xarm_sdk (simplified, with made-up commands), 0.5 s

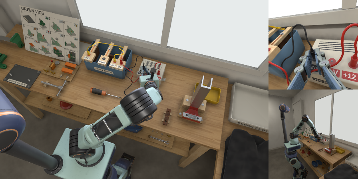R 567 -111 111, 79 42 -44, 46 -89 -2, 11. Base. Camera -104 -283 1091, 46 16 -87, 31 -95 -1
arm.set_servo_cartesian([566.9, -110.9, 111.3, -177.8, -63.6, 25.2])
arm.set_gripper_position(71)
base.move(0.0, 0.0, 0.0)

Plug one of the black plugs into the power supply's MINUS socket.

arm.set_servo_cartesian([566.6, -110.9, 94.5, -177.6, -63.1, 24.9])
arm.set_gripper_position(0)
base.move(-0.2, -0.2, 0.0)
